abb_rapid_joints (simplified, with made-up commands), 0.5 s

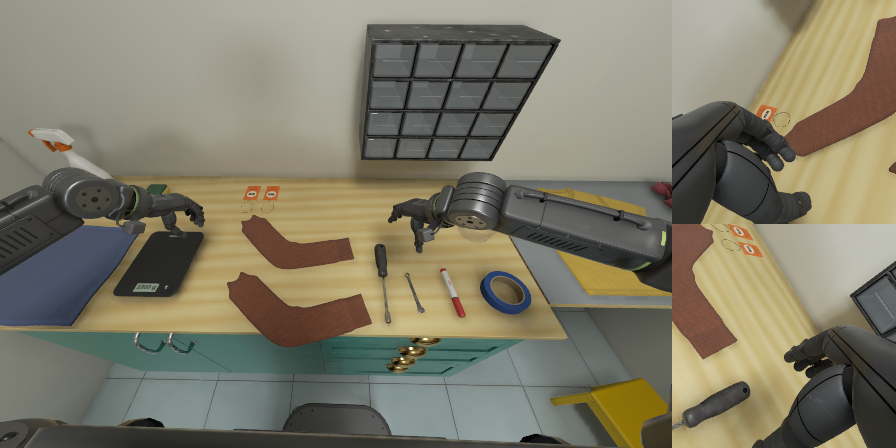R joints 79 58 -86 124 58 -60 44, 482 -145 1074, 0 0 -100, 88 48 0, 81, tips 13 -10 103, 18 89 104, 3 90 105, -11 90 102, -24 88 86. L joints 37 82 -40 111 85 -53 -3, 481 354 1075, 0 1 -100, -88 48 0, 28, tips 12 -19 104, 18 -59 106, 3 -60 105, -10 -60 102, -23 -62 92. Torso joints 833. Base. Head 2 49. Camera 132 3 1500, 66 2 -75, 3 -100 0
T_ROB_R: MoveAbsJ [79.3,58.3,-85.8,124.0,57.7,-60.3,43.7], v10, fine, tool0;
T_ROB_R: g_MoveTo 80.6;
T_ROB_R: Set_thumb [12.6,-10.5,103.3];
T_ROB_R: Set_index [17.7,89.1,104.2];
T_ROB_R: Set_middle [3.3,89.7,105.3];
T_ROB_R: Set_ring [-10.5,90.0,102.1];
T_ROB_R: Set_little [-23.7,87.9,85.7];
T_ROB_L: MoveAbsJ [36.9,81.9,-39.8,111.1,84.5,-53.0,-3.0], v10, fine, tool0;
T_ROB_L: g_MoveTo 27.6;
T_ROB_L: Set_thumb [12.3,-19.3,104.5];
T_ROB_L: Set_index [17.6,-59.5,105.6];
T_ROB_L: Set_middle [3.5,-59.7,105.0];
T_ROB_L: Set_ring [-10.4,-60.2,102.2];
T_ROB_L: Set_little [-23.4,-62.1,91.6];
Set_torso [832.7];
Set_base [0.0,0.0,0.0];
Set_head [1.8,48.6];

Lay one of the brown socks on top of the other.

T_ROB_R: MoveAbsJ [76.3,56.1,-86.9,126.9,50.7,-62.6,51.5], v30, fine, tool0;
T_ROB_R: g_MoveTo 61.4;
T_ROB_R: Set_thumb [12.7,3.0,104.4];
T_ROB_R: Set_index [17.7,74.6,105.4];
T_ROB_R: Set_middle [3.3,75.5,105.2];
T_ROB_R: Set_ring [-10.5,75.6,102.2];
T_ROB_R: Set_little [-23.6,79.3,90.1];
T_ROB_L: MoveAbsJ [35.0,81.1,-41.2,112.9,82.1,-50.6,-2.2], v20, fine, tool0;
T_ROB_L: g_MoveTo 27.4;
T_ROB_L: Set_thumb [12.2,-19.0,104.5];
T_ROB_L: Set_index [17.6,-59.6,104.8];
T_ROB_L: Set_middle [3.5,-59.6,105.0];
T_ROB_L: Set_ring [-10.5,-60.8,102.2];
T_ROB_L: Set_little [-23.2,-62.3,91.7];
